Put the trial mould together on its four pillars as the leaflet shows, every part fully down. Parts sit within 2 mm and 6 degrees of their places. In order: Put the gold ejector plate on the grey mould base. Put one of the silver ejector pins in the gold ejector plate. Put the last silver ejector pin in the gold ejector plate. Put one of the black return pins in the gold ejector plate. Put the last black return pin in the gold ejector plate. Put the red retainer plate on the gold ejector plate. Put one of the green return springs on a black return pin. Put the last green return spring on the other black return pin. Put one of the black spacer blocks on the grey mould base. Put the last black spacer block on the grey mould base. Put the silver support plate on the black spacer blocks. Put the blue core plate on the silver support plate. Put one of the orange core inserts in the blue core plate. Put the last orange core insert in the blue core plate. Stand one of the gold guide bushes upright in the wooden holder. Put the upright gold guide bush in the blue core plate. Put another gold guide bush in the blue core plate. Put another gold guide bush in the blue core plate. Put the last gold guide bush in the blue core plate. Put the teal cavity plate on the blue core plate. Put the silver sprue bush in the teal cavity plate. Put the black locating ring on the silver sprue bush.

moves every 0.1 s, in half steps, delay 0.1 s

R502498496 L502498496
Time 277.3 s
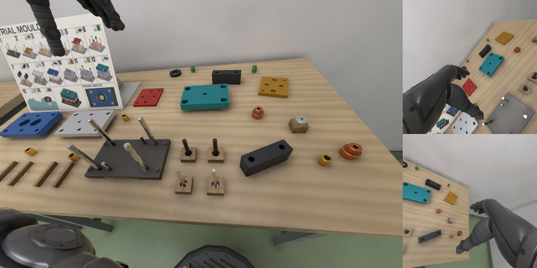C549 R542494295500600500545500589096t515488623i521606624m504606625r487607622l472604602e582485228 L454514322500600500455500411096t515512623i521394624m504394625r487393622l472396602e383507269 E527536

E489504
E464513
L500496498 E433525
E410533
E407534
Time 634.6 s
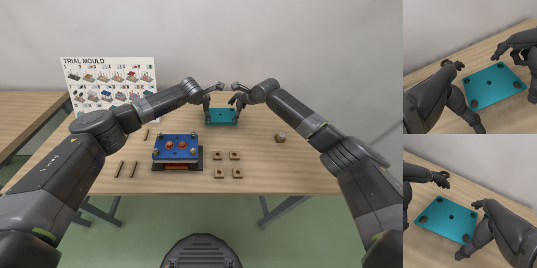C548 R540616391469595500501500600096t515474616i522620618m505617619r488550597l479539579e595580298 L512616391531595499499500400096t515537606i521370607m504370608r488369605l470377585e438569312 E500546

Rt500496495i499505495r502544493l494561487
Ri500502497m500502498r502515493l499527483
Rr501507495l501509491
R500502498 L498502498
R500512500l500503497 L500512498
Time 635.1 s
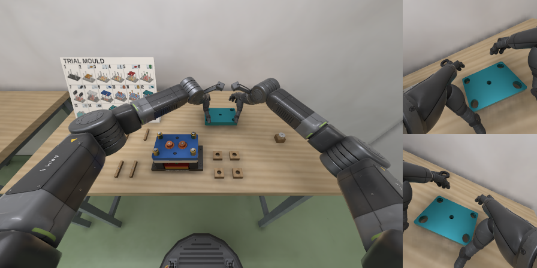C548 R540616391469595500501500600096t515464606i521629607m504630608r487626607l469622587e595580298 L512616391531595499499500400096t515537606i521370607m504370608r488369605l470377585e438569312 E500546

R502526500 L500524496500498502500
R500536498r500501500 L500536496
R500536498 L498536498
R498528498 L498528498
R498514498500500500500 L498514498
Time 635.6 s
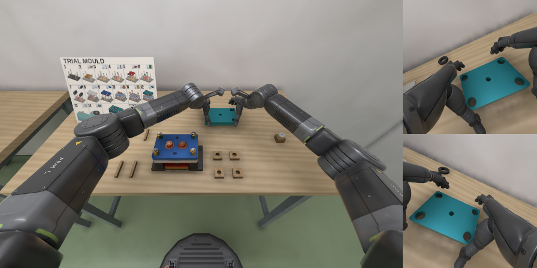C548 R541623391469595500501500600096t515464606i521629607m504630608r487631604l470624585e594583297 L512623391530595499500500400096t515537606i521370607m504370608r488369605l470377585e439572312 E500546

L498506496
hold
hold
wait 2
Rt500505505i500495505m500494505r500494505l502495506 Lt500495506i500507506m500506505r500507505l502506506
Rt500511509i500489509m500489509r500489510l502490511 Lt500488510i500513510m500511509r500512510l502511511
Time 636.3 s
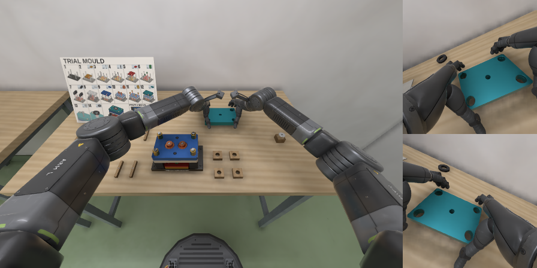C548 R541625391469595500501500600096t515464606i521629607m504630608r487631604l470624585e594584297 L512625391530595500500500400096t515537606i521370607m504370609r488369605l470377586e440573311 E500546

Rt500511509i500489510m500488510r500488510l502489511 Li500514510m500512509r500513510l502512511
Rt500509507i500488509m500488509r500488509l501489509 Lt500490506i500513509m500512509r500512509l500511509
Rt500506504i500488508m500488508r500486508l500489508 Lt500494504i500506505m500512508r500513508l500511507
Rt500504502i500495503m500493504r500487506l500490507 L500500496t500496503i500499499m500499499r500513506l500507504
Rt500504502i500501499m500502498r500487504l500491506 Lt500496502r500513503l500507504
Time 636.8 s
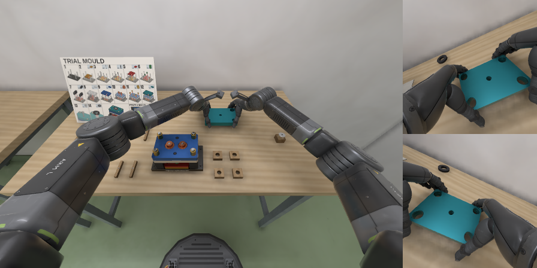C548 R541625391469595500501500600096t515478618i521614620m504613622r487611619l472606601e594584297 L512625391531595500500500400096t515522618i521384620m504387622r488389620l472397603e440573311 E500546

R498500496t500505503i500503497r500489501l501493504 Lt500495502r500504501
Rt500508504r500503499l500499501 Lt500491504r500498500
Rt500507504r501505499l500498501 Lt500489505
Rt500503501i500499500m500499500r501507499l500504497 Lt500490504
Rt501512502i499493503m500496501r500502500l500509494 Lt501496501i499504502m500502501r501495497l500488493
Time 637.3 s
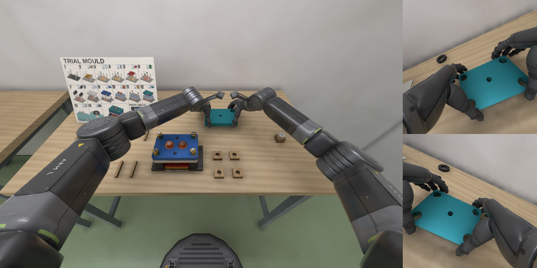C548 R541625391469595500501500600096t515484622i521617618m504617619r487608620l472599605e594584297 L513625391530595500500500400096t515514622i521381616m504381618r487392621l472402606e440573311 E500546

Rt501525504i499487505m500492502r500499500 Lt501483502i499510504m500505501
Rt501533503i499484505m500491502 Lt501471503i499516506m500508502
Lt501469502i500516505m500508502r500501500
Ri500484505m500493502r500496501 Lr500504501
Lt501473501i500516505
Rr501496501
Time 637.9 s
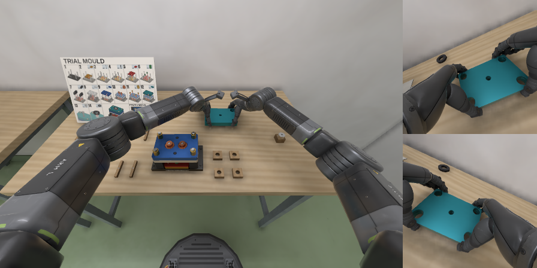C548 R541625391469595500501500600096t515493623i521613619m504613621r487609620l473605602e594584297 L512625391530595500500500400096t515505624i521385618m504385619r488389619l472391599e440573311 E500546

hold
Li499516505
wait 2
R498496498 L498494498
R498492498 L498492498
R498484500 L498482498
R498472498 L498470498
R498450498 L498450498e494474504
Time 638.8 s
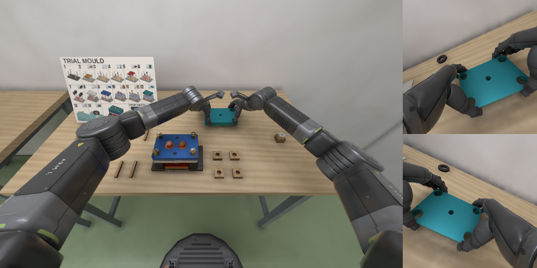C548 R541624391469595500501500600096t515493623i522613619m504613621r487609620l473605602e594583297 L512624390530595500500500400096t515505624i521385618m504385619r487389619l472391599e440573311 E500546

R496434494 L496436492e488466507
R483422481 L483420481e470462505
R468418463 L468418463e446466500
R449424442 L449428442e422474494
R437442427 L434444425e403482484
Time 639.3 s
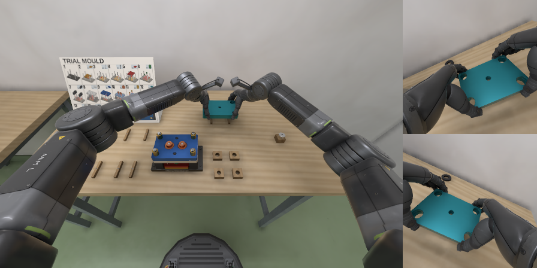C548 R537609386469595500501500600096t515493623i521613619m504613621r487609620l473605602e596578297 L509609386530595500500500400096t515505624i521385618m504385619r487389619l472391599e433565312 E500546

R428454417 L426454417e399486477
R426456415 L424456415e401486471
R426456415 L426458415500502500500e404486464
R426458415 L426458415e410484460
R428458415i498483505r502496501 L426458415e414482456
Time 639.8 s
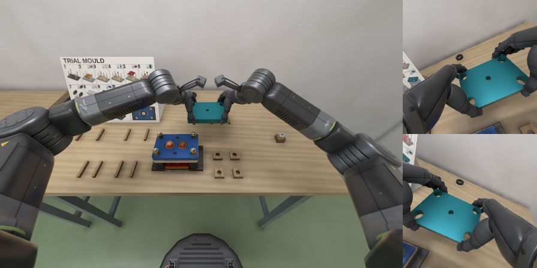C548 R521598366469595501501499600096t515493623i522613619m505613621r487609620l473605601e598577297 L493598366531595501500501400096t515505624i521385618m504385619r487389619l472391599e410562305 E500546

R426456415 L426456415e414480450
R426456415 L424458415e417482446
R428456415 L426456415e423480441
R430460417 L428460417t499473501r501502501e427482437
R432466421 L430466421e429482431
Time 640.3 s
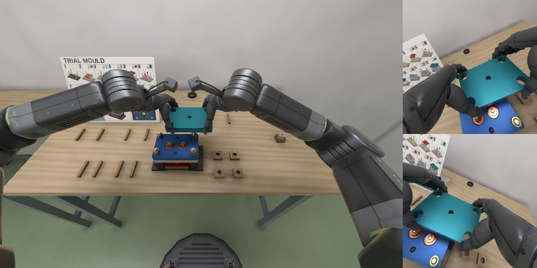C548 R504589345469595501501500600096t515493623i521613619m504613621r487609620l473606601e591575302 L476589345531595501500501400096t515505624i521385618m504385619r487389619l472391599e390557292 E500546

R443494431 L441494431
R455520446 L453520444
R474542467e482520501 L474542467
R491544484500500500500 L489544484m500507501r501501500
R502534494 L500534494
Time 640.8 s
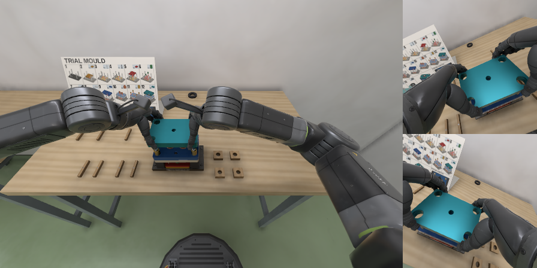C548 R493592332470595501501500600096t515493623i521613619m504613621r487609620l473606601e582576307 L465592333531595500500500400096t515505624i521385618m504385619r487389619l472391599e378557278 E500546

R504518498 L502518498
R502504498 Lr501503501
hold
hold
hold
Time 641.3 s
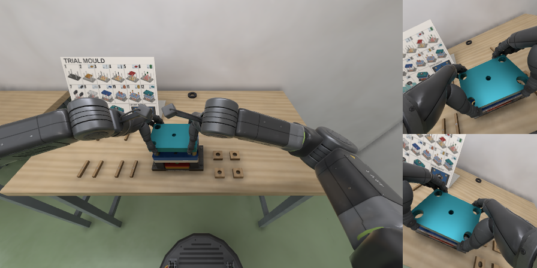C548 R493596332470595501501500600096t515493623i521613619m504613621r487609620l472606601e582578305 L465597332531595500500500400096t515505624i521385618m504385619r488389619l472391599e377559277 E500546

hold
Rt499527502m499493501r502495502
hold
R506494496 L506494496
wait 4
L502496498
hold
hold
R504498500500498502500 L504498498
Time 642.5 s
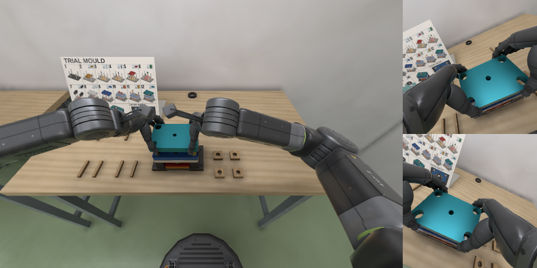C548 R493596332470595501501500600096t515493623i521613619m504613621r487609620l472607601e582578305 L465597332531595500500500400096t515505624i521385618m504385619r488389619l472391599e377559277 E500546

R504504502 L504502498502498500500
R504508502 L502506498
R502510498500498500500 L502510498
R502512498 L502514498
R502516498 L502516498
